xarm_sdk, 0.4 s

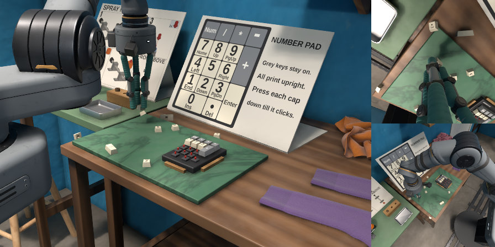R 613 76 850, 0 0 -100, 93 -38 0, 17. Camera -237 -482 1197, 83 41 -37, 44 -90 1
arm.set_servo_cartesian([612.6, 75.8, 849.8, -179.9, -0.2, 67.7])
arm.set_gripper_position(115)

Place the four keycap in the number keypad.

arm.set_servo_cartesian([556.3, -7.9, 853.7, -179.5, -0.1, 71.1])
arm.set_gripper_position(90)
